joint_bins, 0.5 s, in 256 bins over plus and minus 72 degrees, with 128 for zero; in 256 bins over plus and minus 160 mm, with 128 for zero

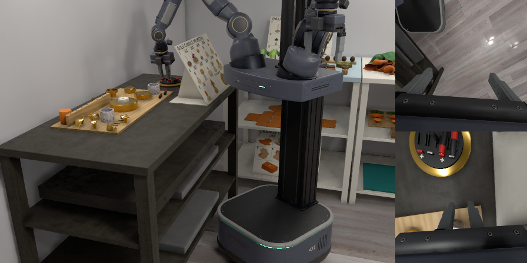R joints 37 30 -21 106 -25 32 -63, 249 -541 84, -18 -11 -98, -51 86 0, 25. L joints 25 -3 -5 102 -19 71 -31, 311 439 328, 0 0 -100, 9 100 0, 110. Torso joints 585. Base. Camera 1411 1241 581, -57 -74 -35, -79 61 -3

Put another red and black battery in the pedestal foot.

98 134 129 133 116 130 146 57 128 128 128 128 128 128 128 255 128 128 128 128
